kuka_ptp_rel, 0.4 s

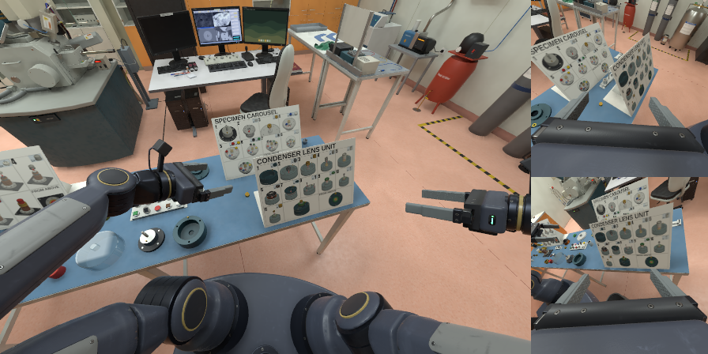R joints 46 -14 -4 109 39 87 91, 312 -327 364, 49 66 -58, 60 -73 -32, 110. L joints 2 -26 -7 134 39 39 101, 352 182 336, 65 -55 -52, -63 -78 4, 110. Torso joints 568. Base. Camera 46 8 727, 63 7 -77, 11 -99 0

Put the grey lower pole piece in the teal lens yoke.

R: PTP_REL {A1 0.01, A2 -0.11, A3 -0.01, A4 0.07, A5 -0.01, A6 0.03, A7 -0.01}
L: PTP_REL {A1 0.02, A2 -0.11, A3 -0.07, A4 0.03, A5 -0.02, A6 0.10, A7 -0.04}
SET_base({forward 63.8, left -108.8, turn_left -2.95})
